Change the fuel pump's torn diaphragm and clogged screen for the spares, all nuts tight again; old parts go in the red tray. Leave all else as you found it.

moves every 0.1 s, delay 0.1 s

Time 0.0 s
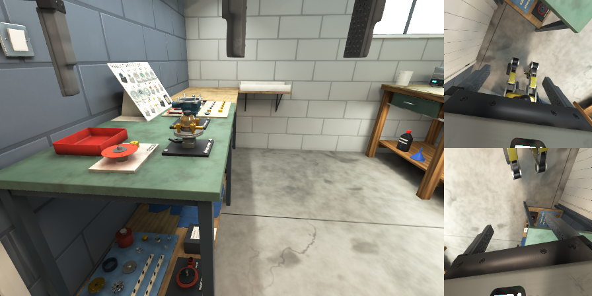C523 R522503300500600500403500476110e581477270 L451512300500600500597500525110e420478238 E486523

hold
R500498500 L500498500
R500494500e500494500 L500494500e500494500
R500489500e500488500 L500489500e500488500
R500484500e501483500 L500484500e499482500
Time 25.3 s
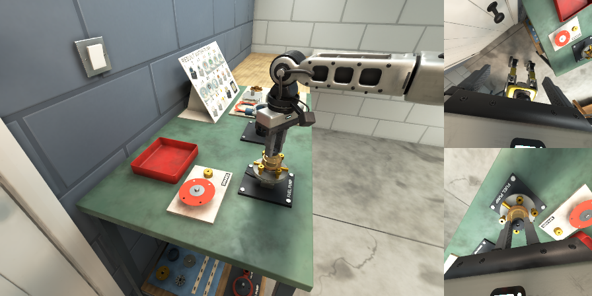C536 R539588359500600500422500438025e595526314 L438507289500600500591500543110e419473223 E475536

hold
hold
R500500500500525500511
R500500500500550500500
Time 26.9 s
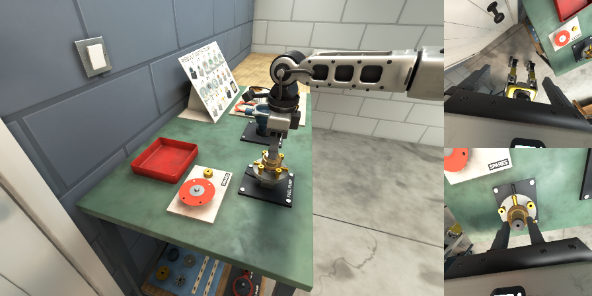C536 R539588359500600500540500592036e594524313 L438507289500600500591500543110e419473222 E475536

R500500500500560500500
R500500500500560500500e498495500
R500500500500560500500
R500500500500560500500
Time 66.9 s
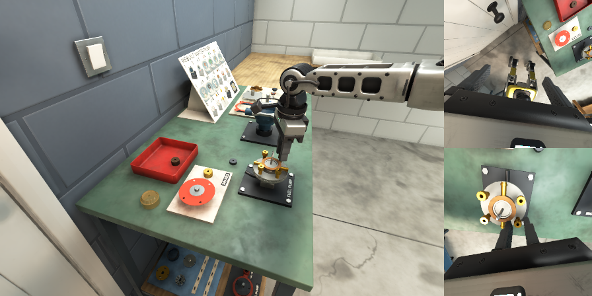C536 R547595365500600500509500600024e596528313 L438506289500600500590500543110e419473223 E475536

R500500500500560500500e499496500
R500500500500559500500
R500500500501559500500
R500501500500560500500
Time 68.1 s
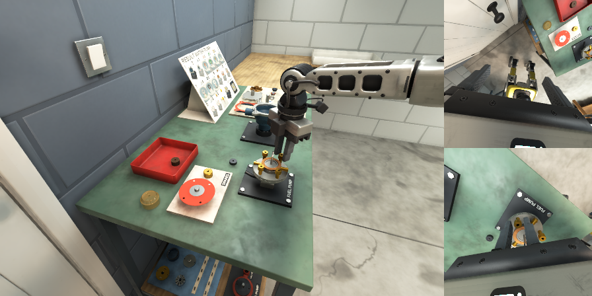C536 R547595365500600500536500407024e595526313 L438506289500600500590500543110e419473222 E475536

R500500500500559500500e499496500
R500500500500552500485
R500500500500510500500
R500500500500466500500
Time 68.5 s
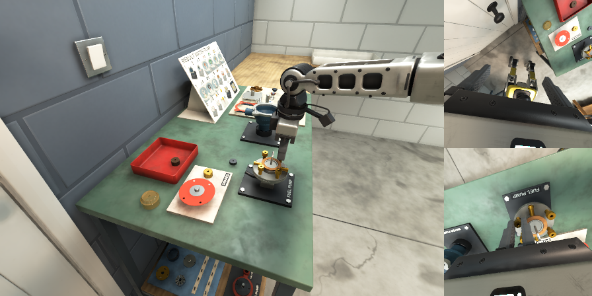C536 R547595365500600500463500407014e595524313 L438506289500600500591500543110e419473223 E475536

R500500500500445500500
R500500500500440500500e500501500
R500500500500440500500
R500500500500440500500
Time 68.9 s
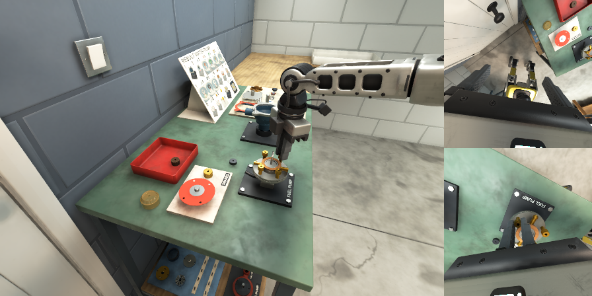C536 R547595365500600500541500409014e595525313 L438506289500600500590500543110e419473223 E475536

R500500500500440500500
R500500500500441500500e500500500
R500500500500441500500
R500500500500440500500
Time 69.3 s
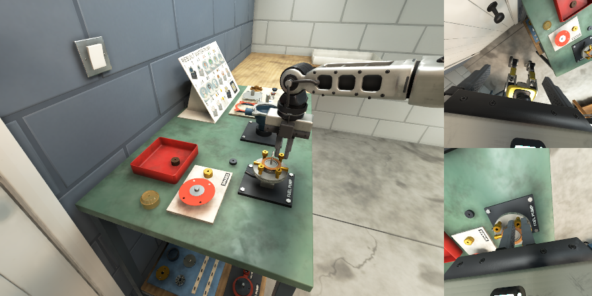C536 R547595365500600500593500463014e595526313 L438506289500600500591500543110e419473222 E475536

R500500500500440500500
R500500500500440500500e500500500
R500500500500440500500
R500500500500440500500
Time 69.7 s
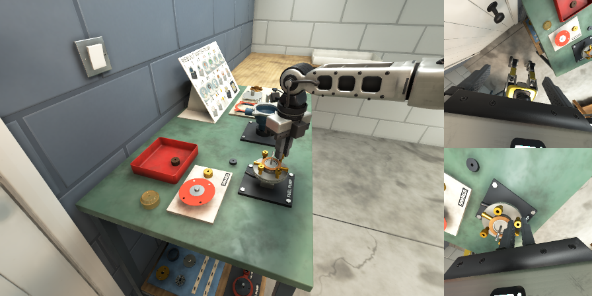C536 R547595365500600500581500559014e596527313 L438506289500600500591500543110e419473223 E475536

R500500500500441500500
R500500500500441500500e500500500
R500500500500440500500
R500500500500440500500
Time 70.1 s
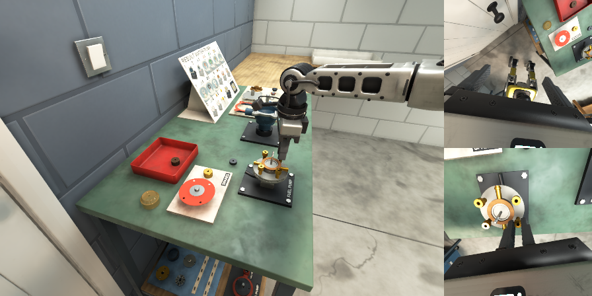C536 R547595365500600500505500600014e596528313 L438506289500600500590500543110e419473223 E475536

R500500500500440500500
R500500500500440500500e500500500
R500500500500441500500
R500500500500441500500
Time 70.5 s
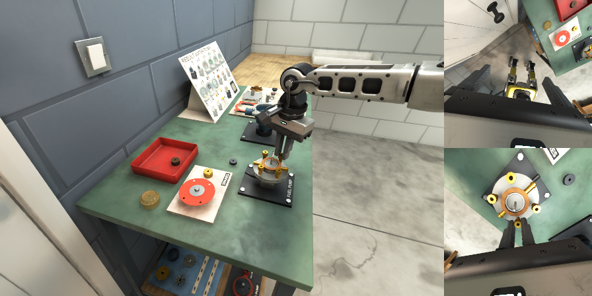C536 R547595365500600500425500567014e596528313 L438506289500600500590500543110e419473223 E475536

R500500500500440500500
R500500500500440500500e500500500
R500500500500440500500
R500500500500444500500
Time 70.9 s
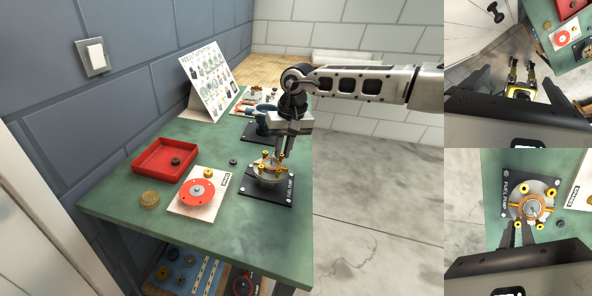C536 R547595365500600500401500484014e596529313 L438506289500600500591500543110e419473223 E475536

R500500500500465500500
hold
R500500500500498500500
hold
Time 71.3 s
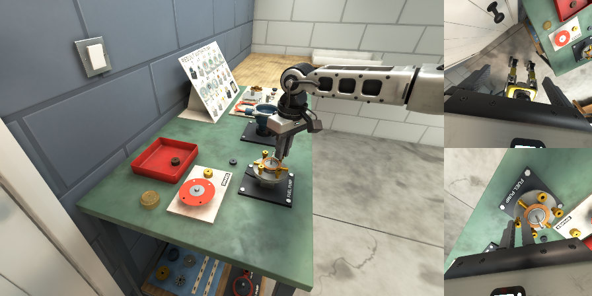C536 R547595365500600500417500445014e596530313 L438506289500600500590500543110e419473222 E475536

hold
R500500500500525500510
R500500500500550500500e499496500
R500500500500559500500
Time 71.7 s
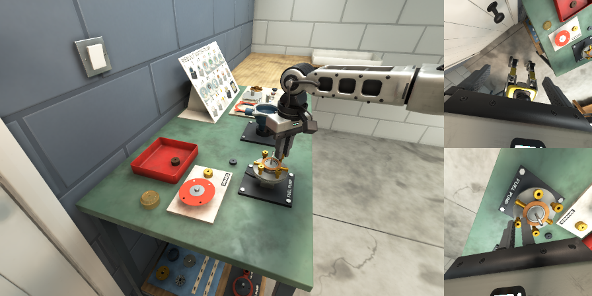C536 R547595364500600500406500467024e596530313 L438506289500600500590500543110e419473222 E475536

R500500500500559500500
R500500500500560500500
R500500500500560500500
R500500500500560500500e499495500
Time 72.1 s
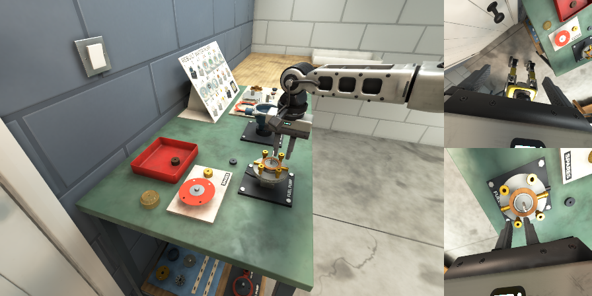C536 R547595365500600500415500553024e596529313 L438506289500600500591500543110e419473223 E475536

R500500500500559500500
R500500501500559500500
R500501500500560500500
R500500500500560500500
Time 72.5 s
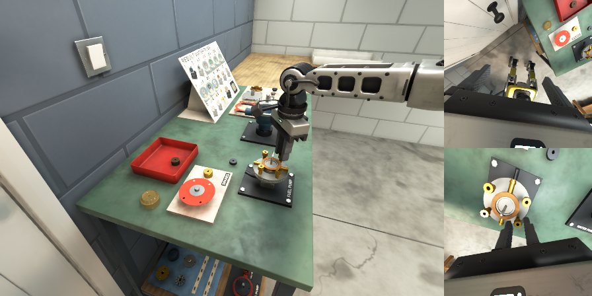C536 R547595365500600500487500599024e596528313 L438506289500600500590500543110e419473223 E475536

R500500500500560500500e500496499
R501500500500560500500
R500500500501559500500
R500500500500559500500
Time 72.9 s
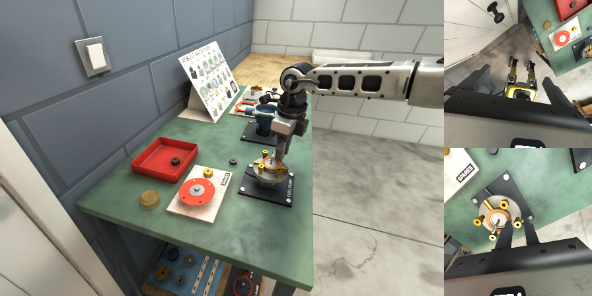C536 R547595365500600500561500579024e595527313 L438506289500600500590500543110e419473223 E475536

R500500500500560500500
R500500500500560500500e499496500
R500500499500559500500
R500499500500559500500
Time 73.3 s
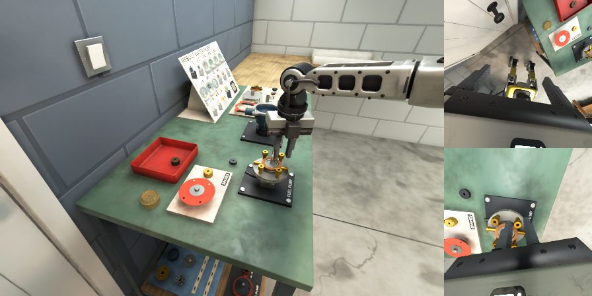C536 R547595365500600500600500492024e595526313 L438506289500600500590500543110e419473223 E475536

R500500500500560500500
R500500500500560500500e499496500
R500500500500560500500
R499500500500560500500
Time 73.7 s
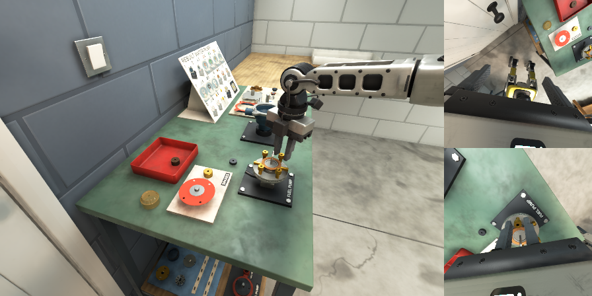C536 R547595364500600500565500424024e595525313 L438506289500600500591500543110e419473222 E475536

R500500500500559500500
R500500500500559500500
R500500500500552500485e499496500
R500500500500511500500
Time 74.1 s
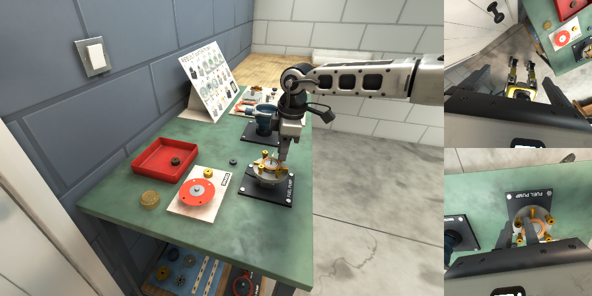C536 R547595365500600500472500404024e595525313 L438506289500600500590500543110e419473223 E475536

R500499500500466500500
R500500500500444500500
R500500500500440500500
R500500500500440500500e500501500
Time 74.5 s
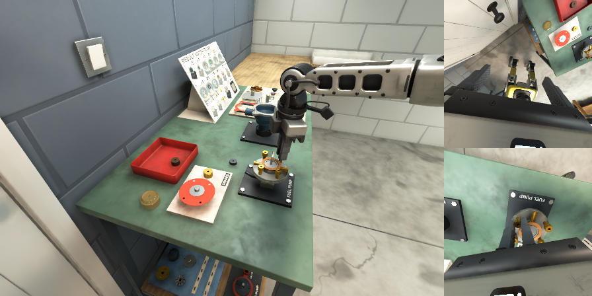C536 R547595365500600500508500400014e595525313 L438507289500600500590500543110e419473222 E475536

R500500500500440500500
R500500500500440500500
R500500500500441500500
R500500500500441500500e500500500
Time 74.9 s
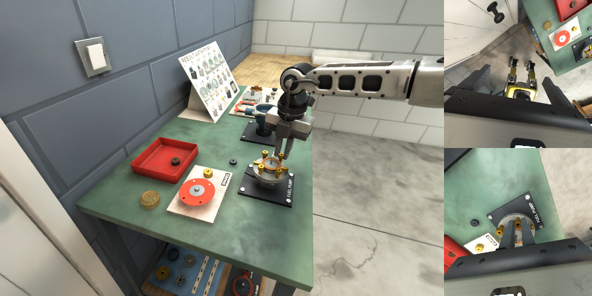C536 R547595365500600500589500454014e595526313 L438506289500600500591500543110e419473222 E475536

R500500500500440500500
R500500500500440500500
R500500500500440500500
R500500500500440500500e500500500
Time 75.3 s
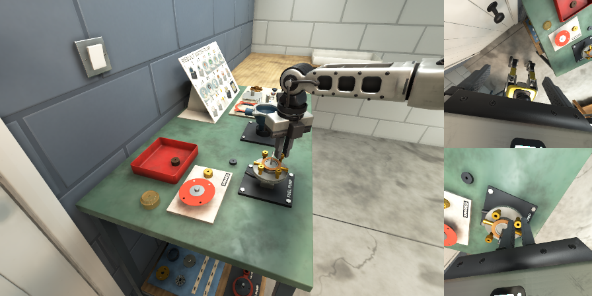C536 R547595365500600500592500540014e596527313 L438507289500600500590500543110e419473222 E475536

R500500500500440500500
R500500500500441500500
R500500500500441500500
R500500500500440500500e500500500
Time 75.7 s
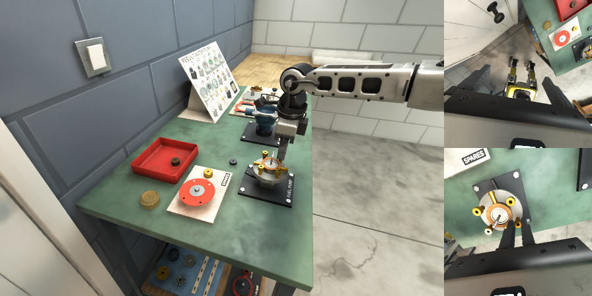C536 R547595365500600500527500596014e596528313 L438507289500600500590500543110e419473222 E475536

R500500500500440500500
R500500500500440500500
R500500500500440500500
R500500500500441500500e500500500
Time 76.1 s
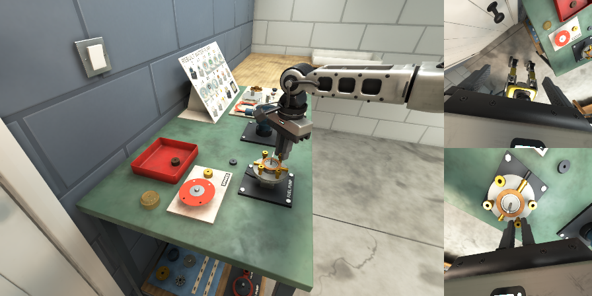C536 R547595365500600500451500587014e596529313 L438507289500600500590500543110e419473222 E475536

R500500500500441500500
R500500500500440500500
R500500500500440500500
R500500500500440500500e499498500
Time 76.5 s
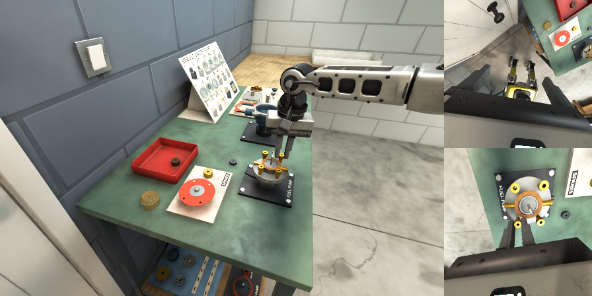C536 R547595364500600500400500506014e596529313 L438507289500600500590500543110e419473222 E475536

R500500500500444500500
R500500500500465500500
hold
R500500500500498500500
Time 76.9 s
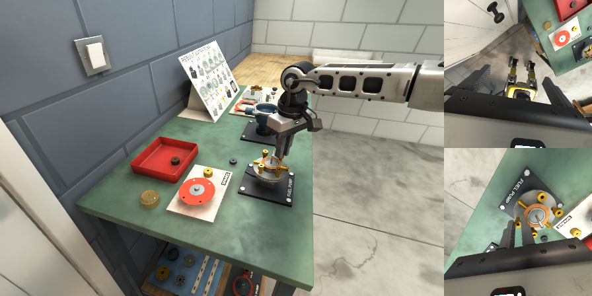C536 R547594364500600500416500445014e596528313 L438506289500600500591500543110e419473223 E475536

hold
hold
R500500500500523500510
R500500500500545500500
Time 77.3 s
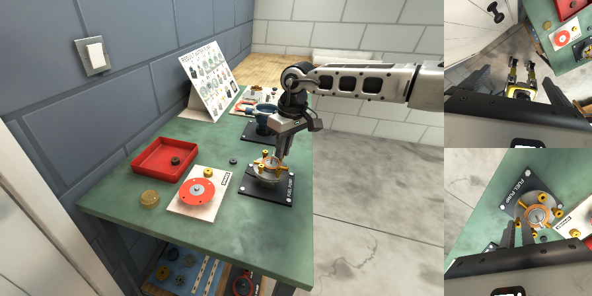C536 R547594365500600500415500448014e596528313 L438506289500600500591500543110e419473223 E475536

R500500500500553500500
R500500500500553500500e500498500
R500500500500554500500
R500500500500554500500
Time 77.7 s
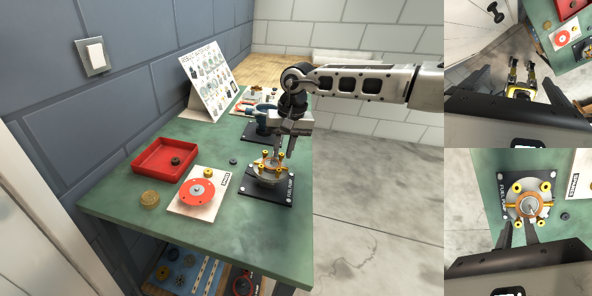C536 R547595365500600500403500523024e596529313 L438506289500600500591500543110e419473223 E475536

R500500500500554500500e499497500
R500500501500554500500
R500500501500554500500
R500500500500554500500
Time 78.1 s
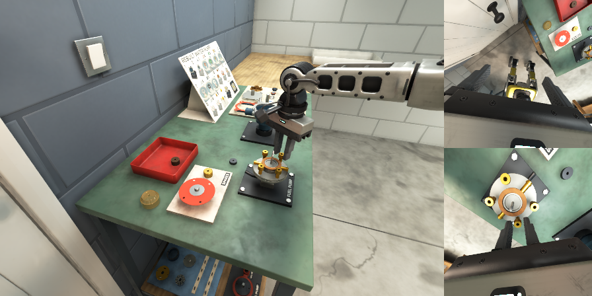C536 R547594365500600500450500586024e596528313 L438506289500600500590500543110e419473223 E475536

R500500499500553500500
R500500499500553500500e501498499
R500500500500554500500
R500500501501554500500
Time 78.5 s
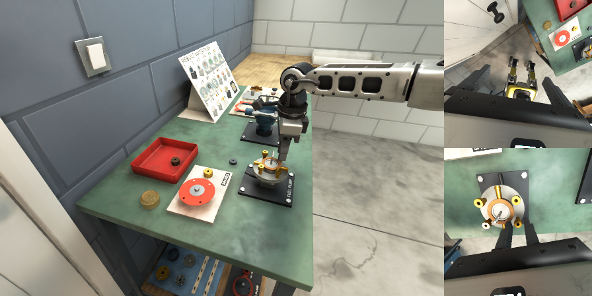C536 R547595364500600500517500599024e596528313 L438506289500600500591500542110e419473223 E475536

R500500500500554500500e499496500
R500500500500554500500
R500499500500554500500
R500500500500554500500
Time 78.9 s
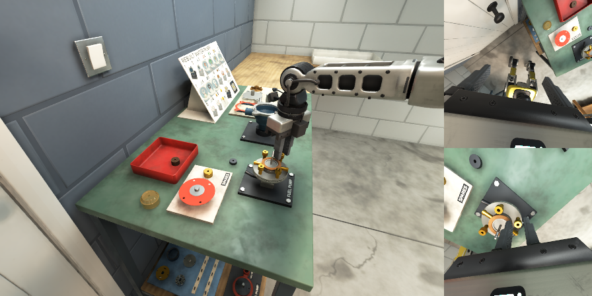C536 R547595365500600500588500547024e595526313 L438506289500600500590500543110e419473223 E475536

R500500500500554500500
R500500500500546500485e499496500
R500500500500506500500
R500500500500464500500
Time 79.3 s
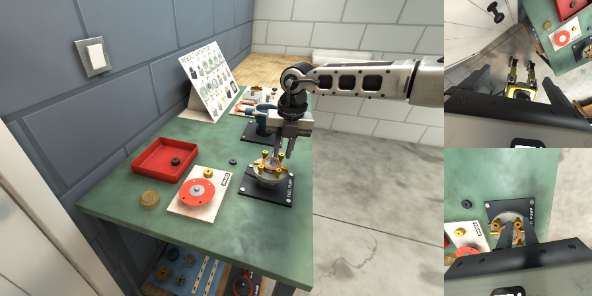C536 R547595365500600500598500481014e595526313 L438506289500600500591500543110e419473223 E475536

R500500500500444500500
R500499500500440500500
R500499500500440500500
R500499500500440500500e501499499
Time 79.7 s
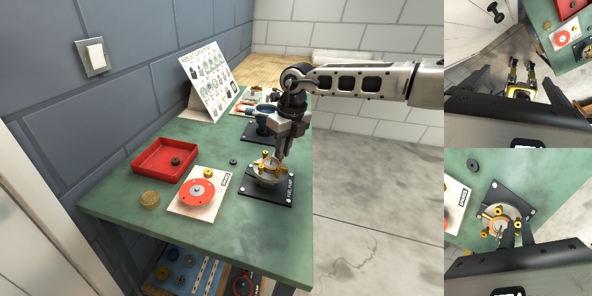C536 R547595365500600500581500558014e596527313 L438506289500600500590500543110e419473222 E475536

R500499500500440500500
R500499500500441500500
R500498500500441500500
R500498500500440500500e501500499
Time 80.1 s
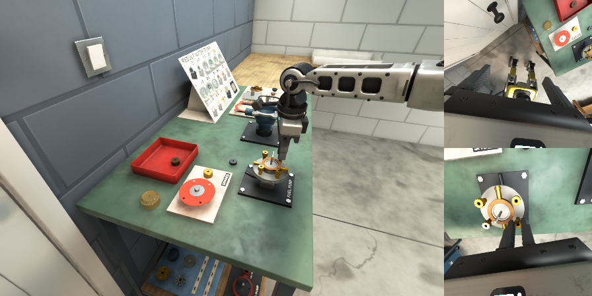C536 R547595364500600500506500600014e596528313 L438507289500600500590500543110e419473222 E475536

R500498500500440500500
R500498500500440500500
R500498500500440500500e500500500
R500498500500440500500
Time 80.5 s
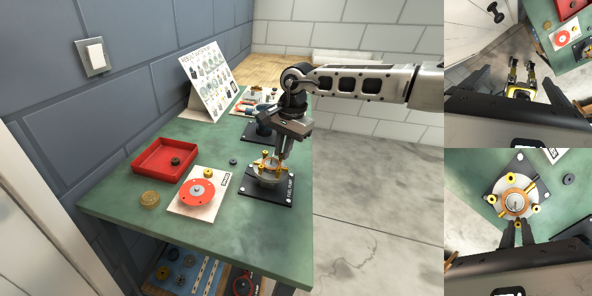C536 R547595364500600500426500567014e596529313 L438506289500600500591500543110e419473222 E475536

R500497501500440500500
R500497501500440500500
R500497501500440500500e500499500
R500497500500445500500
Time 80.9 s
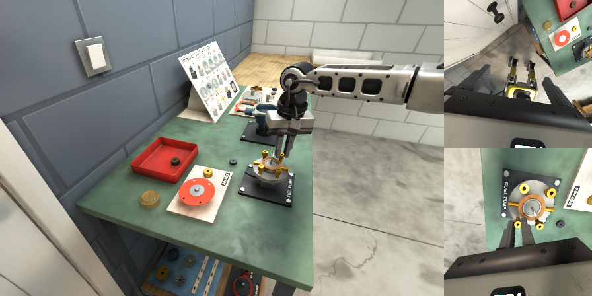C536 R547594364500600500400500495014e596529313 L438506289500600500591500543110e419473222 E475536

R500499500500465500500
R500501500500487500500
hold
hold
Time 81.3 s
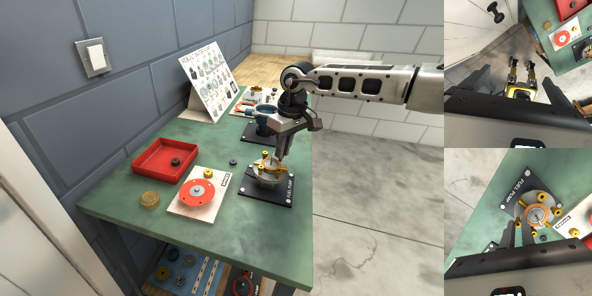C536 R547594365500600500417500445014e596530313 L438507289500600500590500543110e419473222 E475536

R500493500
R500484500
R500475500
R500471498500502500500
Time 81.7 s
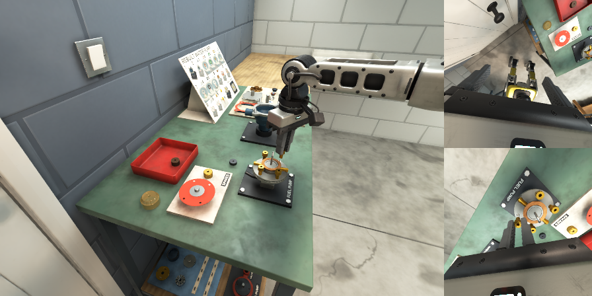C536 R547590365500600500417500445014e596529313 L438507289500600500590500543110e419473222 E475536

R498470491500513500500e503487495
R495473482500526500500e506488493
R493483473500540500500
R492494467499550500500
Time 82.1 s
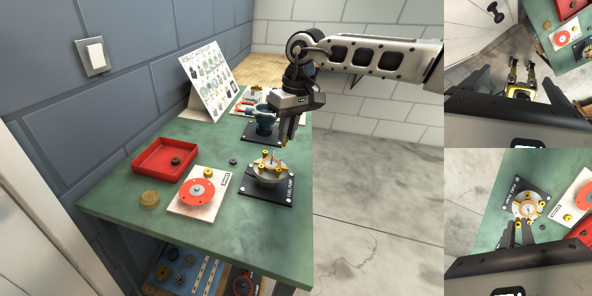C536 R545577359500600501405500469014e598524311 L438506289500600500591500543110e419473223 E475536

R491499465499555500500
R490500464500556500500
R490500464500556500500e509499492
R491500464500555501500e507499493
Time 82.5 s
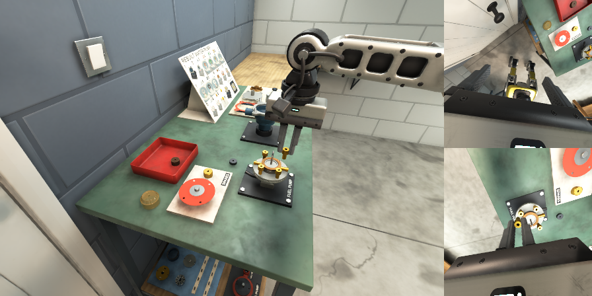C536 R541576344501600501412500548014e603524307 L438506289500600500591500543110e419473223 E475536

R491500464499555501500e506499494
R491500464499556501500e505499495
R490501464499556500500e501498498
R490503465500556500500e501499499
